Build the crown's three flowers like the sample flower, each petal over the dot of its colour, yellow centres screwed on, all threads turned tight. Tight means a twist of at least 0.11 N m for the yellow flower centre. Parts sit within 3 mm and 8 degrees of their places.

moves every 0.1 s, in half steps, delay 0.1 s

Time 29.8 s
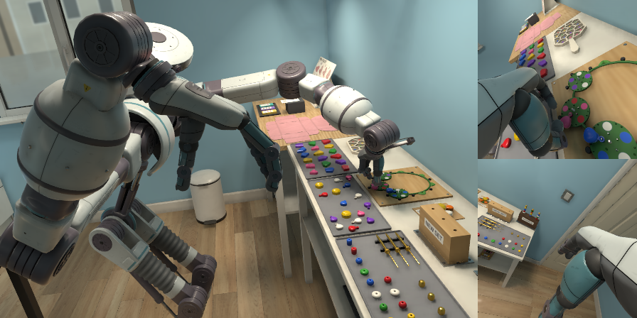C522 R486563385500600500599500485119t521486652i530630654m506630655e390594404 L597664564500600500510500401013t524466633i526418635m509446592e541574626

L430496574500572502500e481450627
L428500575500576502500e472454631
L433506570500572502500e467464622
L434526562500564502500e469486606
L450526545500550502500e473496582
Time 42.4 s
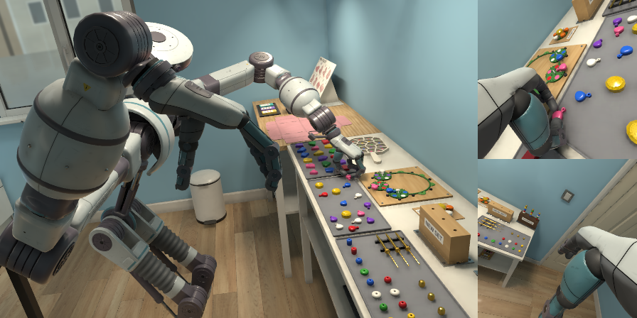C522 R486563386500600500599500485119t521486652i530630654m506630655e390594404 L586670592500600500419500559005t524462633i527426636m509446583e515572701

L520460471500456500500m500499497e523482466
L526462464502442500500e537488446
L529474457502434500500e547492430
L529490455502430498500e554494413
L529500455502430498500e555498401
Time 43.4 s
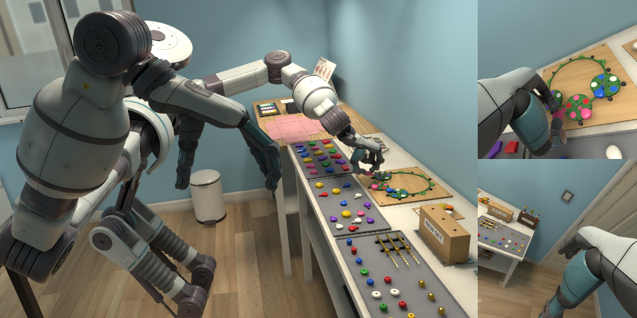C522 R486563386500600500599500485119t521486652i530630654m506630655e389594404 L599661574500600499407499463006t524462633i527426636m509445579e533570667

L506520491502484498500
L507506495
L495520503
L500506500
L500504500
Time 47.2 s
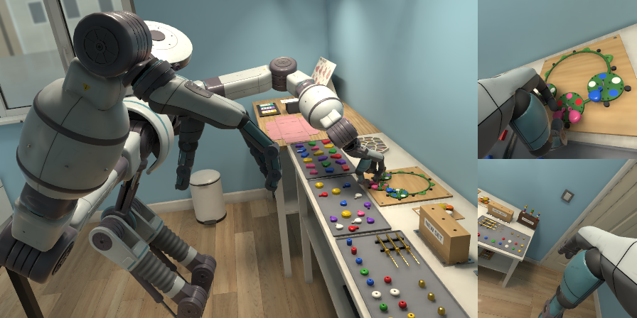C522 R486563386500600500599500485119t521486652i530630654m506630655e389594404 L600669571499600500414499449009t524464633i526424636m509445580e536575659

Lm500500508
Lt500499500m500501506
Lm500501504
hold
L500490500
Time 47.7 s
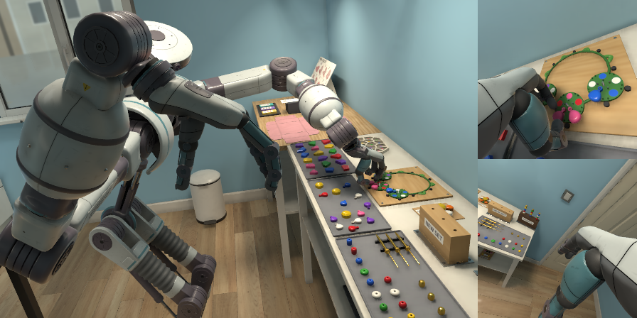C522 R486563386500600500599500485119t521486652i530630654m506630655e389594404 L600669571499600500414499449012t524465633i526419636m509446592e536575659

L498478498t500501500i500499500
L486466489500508500500
L468464477500518500500m500500501e494470511
L446472465500528500500e494470511
L430482453500534500500e496482507
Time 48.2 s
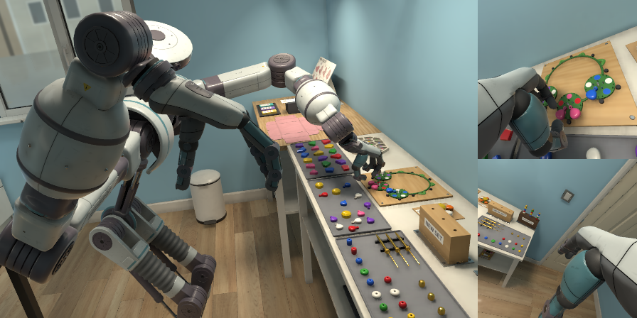C522 R486563386500600500599500485119t521486652i530630654m506630655e389594404 L596662568500600500410500457013t524466633i526418636m509446593e536572660

L419494447500540500500e497488505
L418498443500542500500e498490500
L424506444498540502500e500498498
L428524453500536502500e504510493
L445532467500528502500e504514493
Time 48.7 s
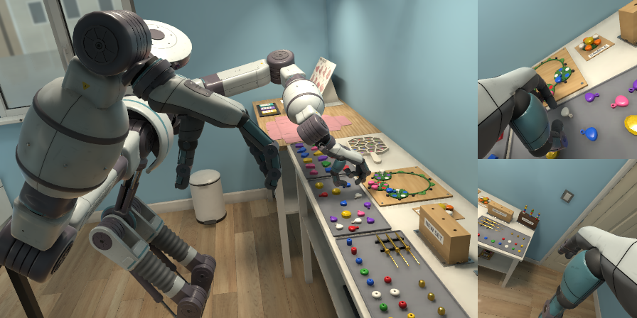C522 R485563386500600500599500485119t521486652i530630654m506630655e389593404 L575662554500600500400500491013t524466633i526418636m509446593e535568660

L467518473498520502500
L480518488
hold
hold
L502500500500500500500
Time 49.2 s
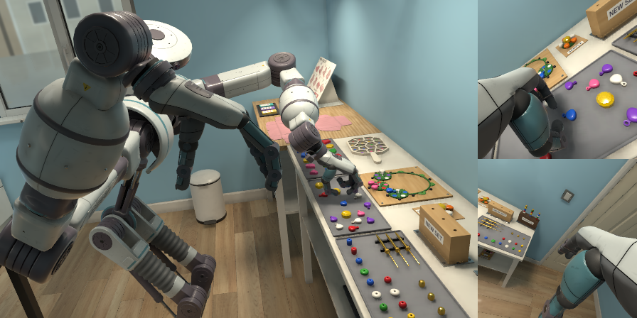C522 R486563386500600500599500485119t521486652i530630654m506630655e389594404 L569666550500600500400500503013t524466633i526418636m509446593e536571659

hold
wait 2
L499502485500496500500
L499504473500494500500
L500508471500494500500
L500512480500494500500
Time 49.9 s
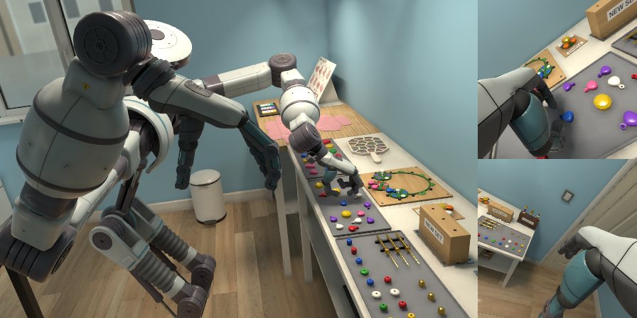C522 R485563386500600500599500485119t521486652i530630654m506630655e389594404 L569667547500600500400500501013t524466633i526418636m509446593e537571656

L498520489
L499526496t500498500i500502500
L500524500t500495500i501506500
L500516500
Li501506500
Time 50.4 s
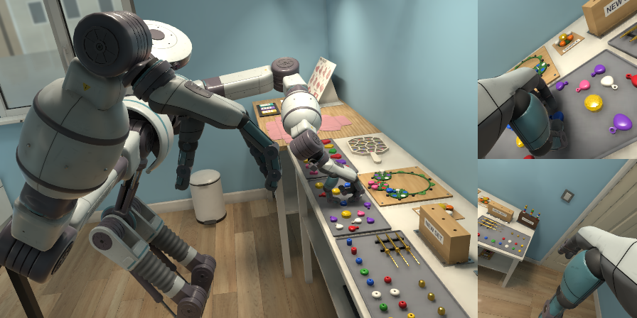C522 R486563386500600500599500485119t521486652i530630654m506630655e389594404 L569672544499600500400499498010t524464633i526420636m509446593e538576652

L500502500i501506500
Lt500502499i500502499
Lt500499498i500503497m500500497
Lt501495497i501504496m500501496
Li501504498m500501496
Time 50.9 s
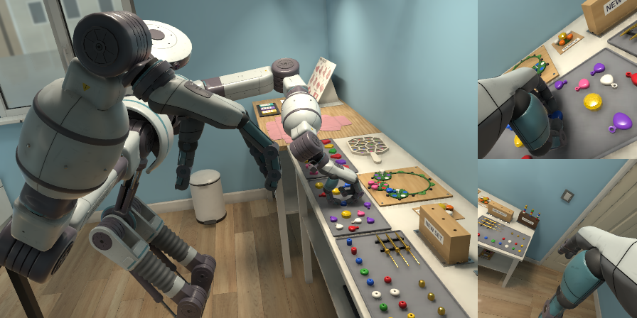C522 R486563386500600500599500485119t521486652i530630654m506630655e389594404 L569673544500600500400500498006t524463633i527426635m509446592e538576652

Lt501493498i501506499m500500496
Lm500500496
Lt501493498m500500496
Lt501492497i501507497m500500496
L500500500m500500496e502508502
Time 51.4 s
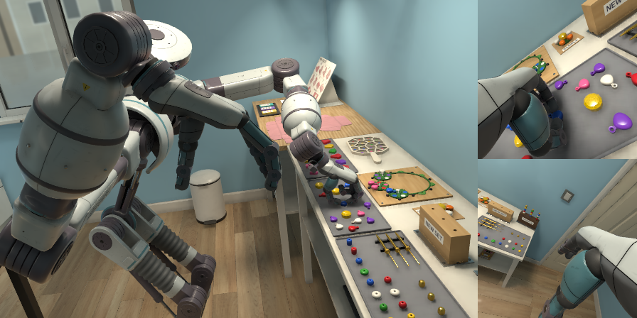C522 R485563386500600500599500485119t521486652i530630654m506630655e389594404 L569672544500600500400500498005t524462633i527426636m509447586e538576652

L500492500
L504482501m500499497
L524466501500504498500
L545464501500510500500
L574460498500516500500m500499498e495476517
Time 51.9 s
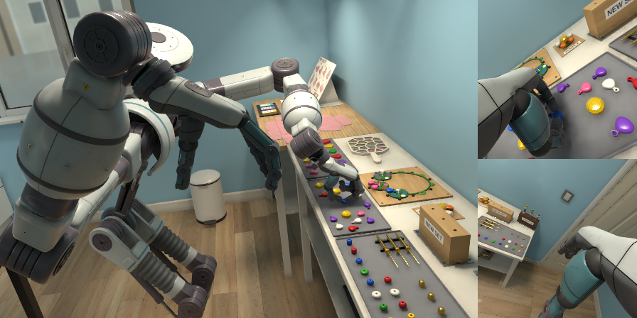C522 R486563386500600500599500485119t521486652i530630654m506630655e390594404 L570669544500600500400500499006t524462633i527426636m509446580e538575653

L596462499500520500500e496478511
L610474500500522500500e497486505
L614484500498524500500e500502500
L608496499498522500500e501508496
L595512503498520500500e504518491
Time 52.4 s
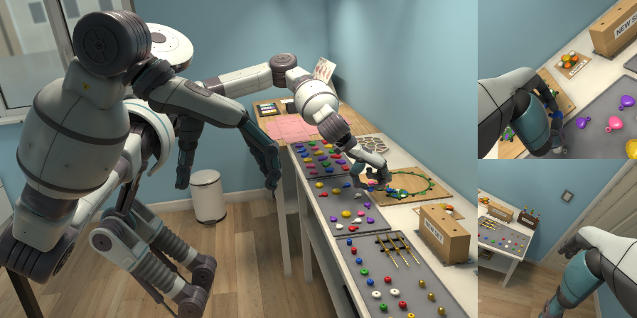C522 R486562386501600500599499485119t521486652i530630654m506630655e390594404 L595660544500600500402499517006t524462633i527426636m509445578e537571655

L576516499498516498500
L549528500500510498500
L525520499
L508514502498502498500
L500510502
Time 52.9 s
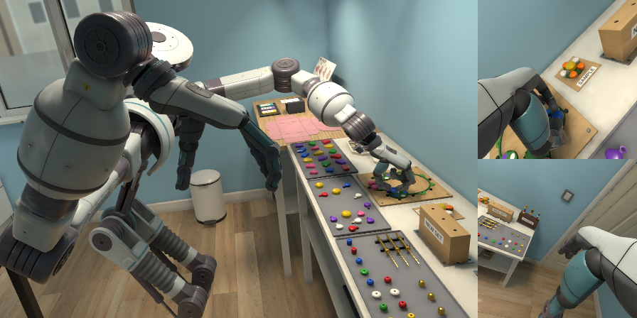C522 R486563386500600500599500485119t521486652i530630654m506630655e390594404 L612665544499600501404499529006t524462633i527426636m509445578e538576652

hold
L500504500
hold
hold
hold
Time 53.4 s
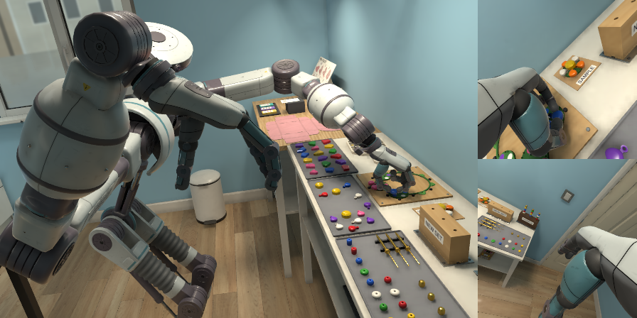C522 R486563386500600500599500485119t521486652i530630654m506630655e390594404 L612666544500600500404500530006t524462633i527426636m509445578e538577652

hold
L500502500500496500500
L498504498500492500500
L498506498
L498506500
hold
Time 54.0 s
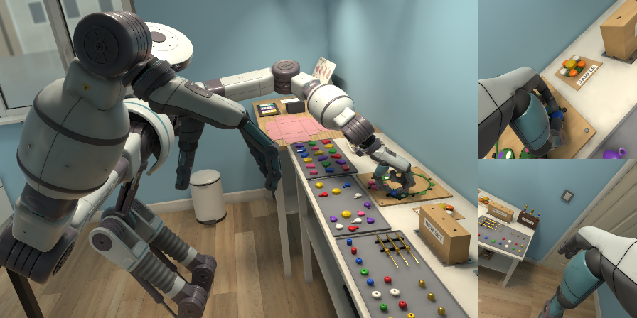C522 R486563386500600500599500485119t521486652i530630654m506630655e390594404 L612667544500600500404500526006t524462633i527426636m509445578e539578651

L500502500
hold
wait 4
L500502502
L502506502
L502508502
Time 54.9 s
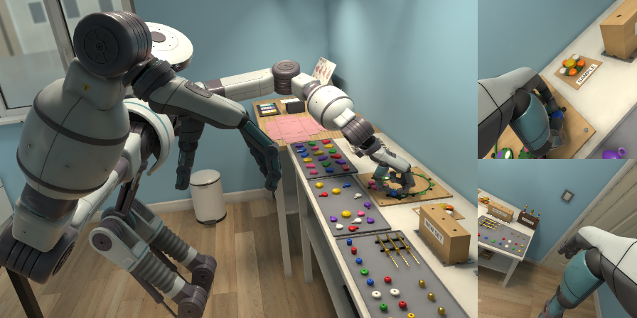C522 R486563386500600500599500485119t521486652i530630654m506630655e390594404 L612667544500600500403500526006t524462633i527426636m509445578e539578651

L500510500
hold
L500502500
hold
hold
